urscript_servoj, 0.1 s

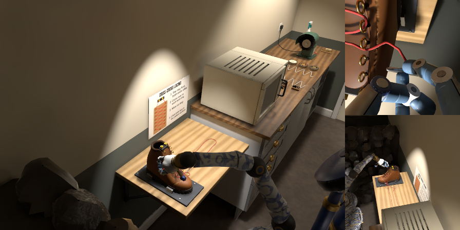R joints 7 31 52 65 -65 72 -10, 682 123 982, 67 -27 -69, 53 83 19, 16, tips 0 28 101, 8 4 146, -9 5 146. Torso joints 256. Base. Camera 121 1125 2038, 38 -75 -54, -87 -48 5
servoj([0.1272, 0.5335, 0.9049, 1.1287, -1.1330, 1.2636, -0.1664])
rq_move(226)
set_thumb([0.000, 0.028, 0.101])
set_index([0.008, 0.004, 0.146])
set_middle([-0.009, 0.005, 0.146])
set_torso([0.256])
set_base([0.000, 0.000, 0.0000])

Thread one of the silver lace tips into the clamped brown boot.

servoj([0.4350, 0.4606, 1.0899, 1.3271, -1.0098, 0.9835, -0.3990])
rq_move(253)
set_index([0.004, 0.003, 0.144])
set_middle([-0.005, 0.006, 0.144])
set_base([0.000, 0.000, 0.0003])
